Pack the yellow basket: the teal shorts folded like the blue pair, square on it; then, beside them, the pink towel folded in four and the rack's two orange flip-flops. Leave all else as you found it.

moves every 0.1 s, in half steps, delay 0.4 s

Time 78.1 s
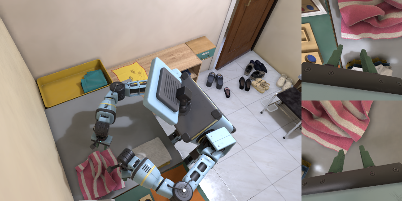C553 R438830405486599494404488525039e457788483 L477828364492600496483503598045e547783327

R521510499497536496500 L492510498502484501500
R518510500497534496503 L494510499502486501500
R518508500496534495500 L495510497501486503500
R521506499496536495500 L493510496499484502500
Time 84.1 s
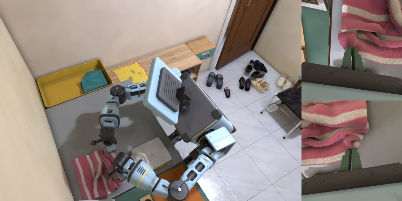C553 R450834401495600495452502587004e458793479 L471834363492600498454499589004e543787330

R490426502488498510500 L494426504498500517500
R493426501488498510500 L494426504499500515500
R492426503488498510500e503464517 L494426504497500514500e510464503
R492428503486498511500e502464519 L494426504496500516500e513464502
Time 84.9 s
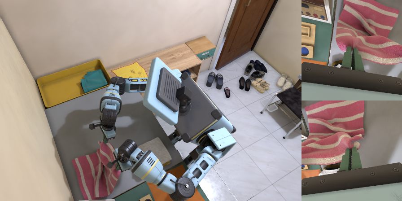C553 R446803402480596478449509585004e458779486 L468803365471595494453491588004e547773329

R494432504490498511500 L494430504497502514500e504472509
R494432504488498510500 L494430504497502514500e506470510
R493432501488498510500 L494432504497502514500
R495436502491498509500 L494438504497502514500
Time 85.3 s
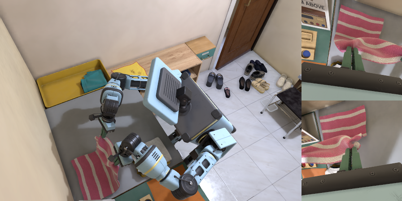C553 R445788403473591470447512584004e459772488 L467788365460591492455488589004e549766331

R497462501495498506500 L496462503
L499486502
R498500499
hold
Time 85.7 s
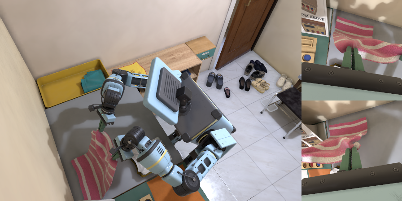C553 R444773404467587462444515582004e460766490 L465772366451587491458486590004e550759333

hold
R502472505496498503500 L500474504500500504500
R499444511493498505500 L500446509498502508500
R499432515493498505500 L502432514497502510500
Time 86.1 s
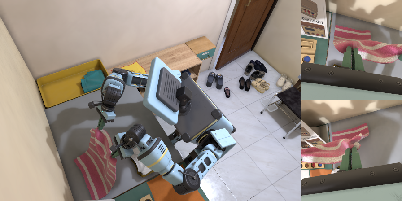C553 R443769404466585461444515581004e461764490 L465769366449585491459485590004e550758334

R500434513493498505500 L501434516497502510500
R501436512492498507500 L498434513497502510500e504466522
R498436513492498507500e514468512 L499434511499502511500
R500434513494498508500 L500434513499502511500
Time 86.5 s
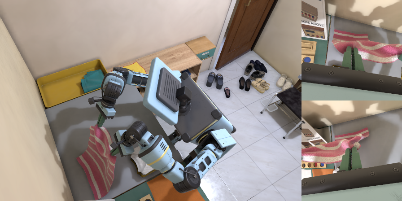C553 R443762405464583458443516580004e462761491 L465762368446583491460484590004e550755335

R501438512495498506500 L500438513497502510500
R501462507495498504500 L498462508
L499488502
R498500499
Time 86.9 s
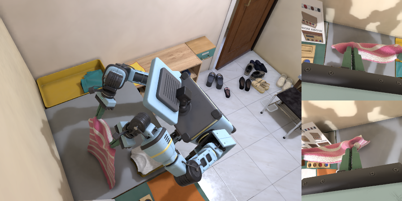C553 R443747408461579453441517579004e464755492 L465747370440579490462483591004e551748340

hold
hold
B500499500
B498496500
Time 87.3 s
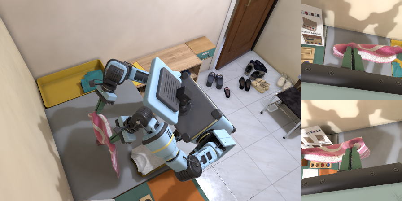C553 R443741410459577451439518578004e467751493 L465740372437577490463483591004e551745344

B496493500
B494489500
B491484500
B489480501
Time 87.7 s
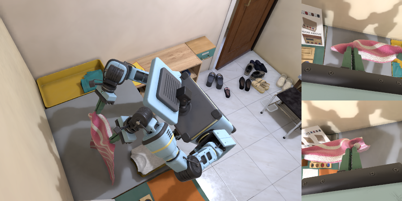C553 R443741409459577451439517578004e466751493 L465741372437577490463483591004e551745344

B487477501
B486474501
B484471501
B483469501
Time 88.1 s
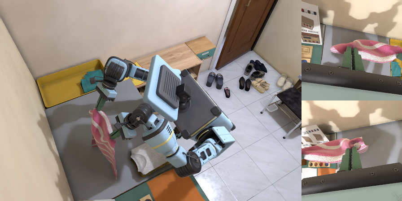C553 R443741416459577451439517578004e467751498 L465741378437577490463482591004e551745349

B482467501
B481465501
B480463501
B479462501
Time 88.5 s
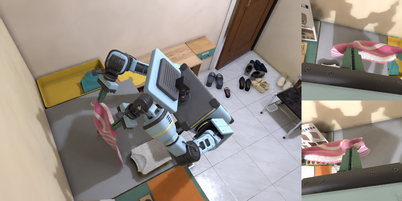C553 R443741429459577451439517577004e466751510 L465741391437577489463483591004e551745362

B479462501
B479462501
B480463501
B480464501
